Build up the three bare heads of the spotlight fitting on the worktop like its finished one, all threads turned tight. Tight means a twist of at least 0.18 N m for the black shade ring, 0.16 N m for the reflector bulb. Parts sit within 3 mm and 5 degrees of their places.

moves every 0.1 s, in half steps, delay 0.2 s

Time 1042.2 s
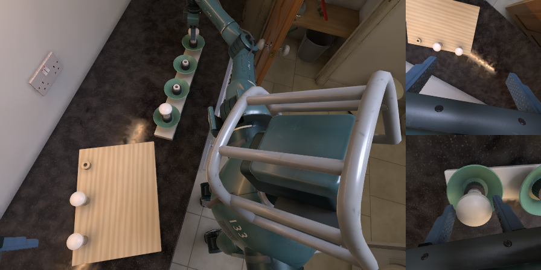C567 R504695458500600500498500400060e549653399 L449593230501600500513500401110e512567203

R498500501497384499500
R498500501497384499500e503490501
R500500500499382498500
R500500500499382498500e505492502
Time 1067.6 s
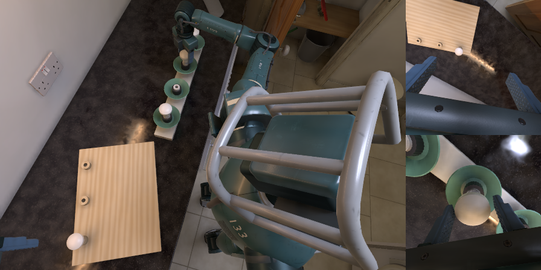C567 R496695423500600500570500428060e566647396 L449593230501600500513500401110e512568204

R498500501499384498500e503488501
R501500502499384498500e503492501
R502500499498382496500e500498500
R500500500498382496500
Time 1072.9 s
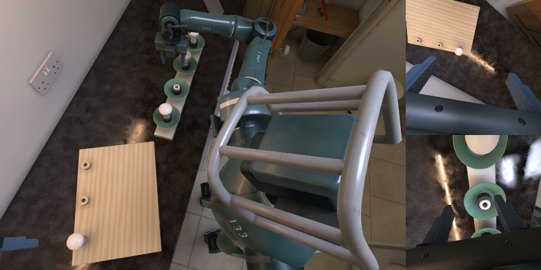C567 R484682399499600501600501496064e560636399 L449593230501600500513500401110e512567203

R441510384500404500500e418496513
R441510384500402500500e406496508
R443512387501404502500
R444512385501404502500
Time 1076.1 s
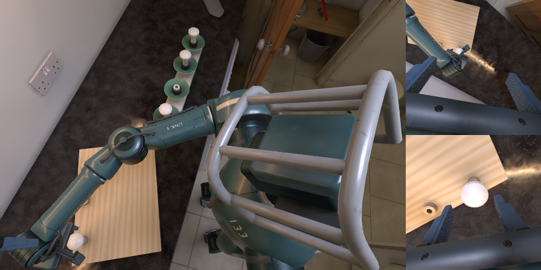C567 R413699242492600501483500401064e464638300 L449593230501600500513500401110e513567203

R498542501
R498534501
R500520500
hold
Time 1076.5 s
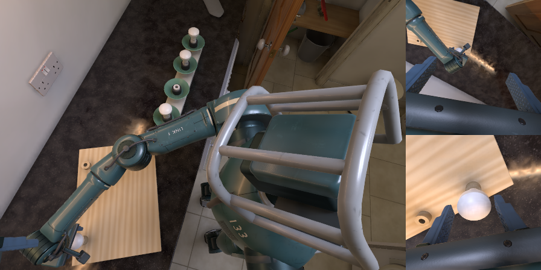C567 R412708242492600501483500402064e466644297 L449593230501600500513500401110e513567203

R500500500
R500500500500500500482
hold
hold
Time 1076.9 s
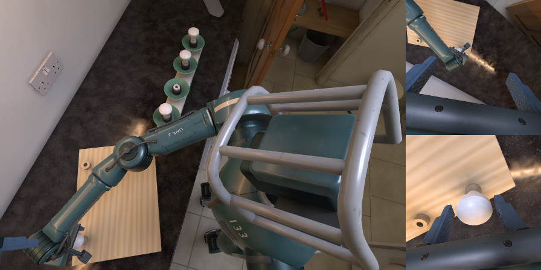C567 R412710242492600501483500402062e466645296 L449593230501600500513500401110e513567203

hold
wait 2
R500476500
R501448502
R500416513500502500500
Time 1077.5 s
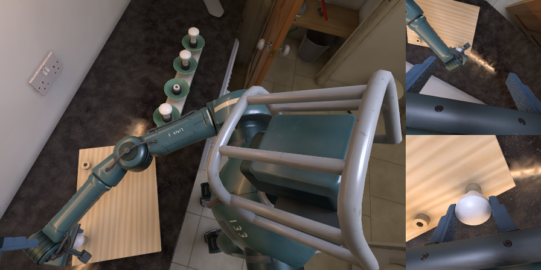C567 R412710242492600501483500402049e466645296 L449593230501600500513500401110e513567203

R505396529500504500500
R513398557500504500500
R523414583500506500500
R530442606500508500500
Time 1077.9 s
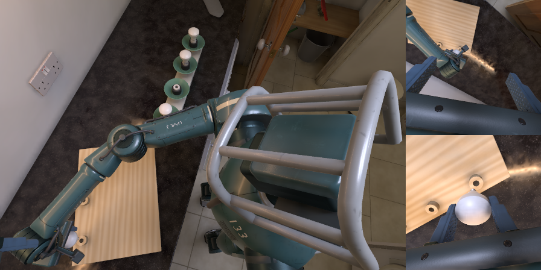C567 R412694245492600502481500402049e463637303 L449593230501600500513500401110e513567203

R537468619499510498500
R544488626499510498500
R546500627500510500500
R548504626502510499500
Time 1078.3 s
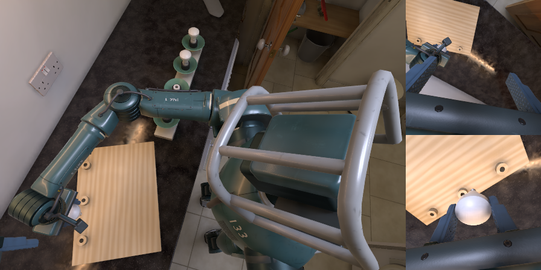C567 R419681265492600502476500403049e460629330 L449593230501600500513500401110e512567203

R550506625502510499500
R552506624501510497500
R553506623501510497500
R555504623502510499500
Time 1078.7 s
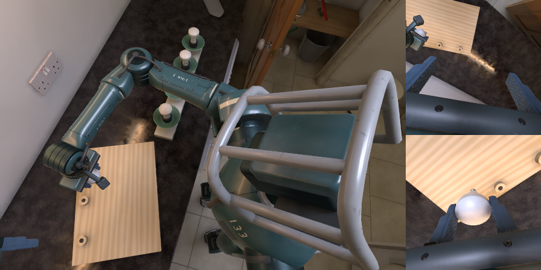C567 R429681292492600502469500405049e467629358 L449593230501600500513500401110e512567203

R558506623502510499500
R560506622502510499500
R560506620502510499500
R561504617502510499500
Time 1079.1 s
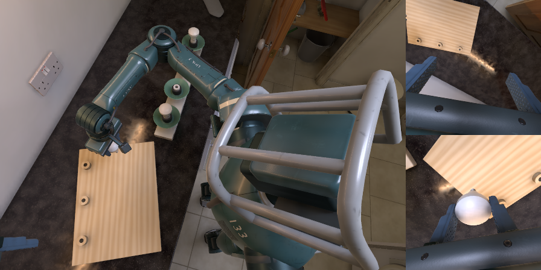C567 R441682318492600503463500407049e484631381 L449593230501600500513500401110e512567203

R564504618501510497500
R565504615502510499500
R567504614502510499500
R566502610502510499500
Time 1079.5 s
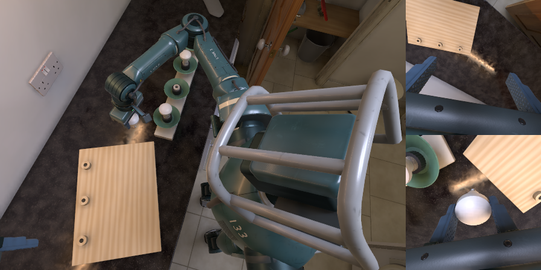C567 R454683342493600503456500410049e508633397 L449593230501600500513500401110e512567203

R566502610502510499500e625516512 Le500502500
R567502607502510499500
R568504604502510499500
R568502600504510498500
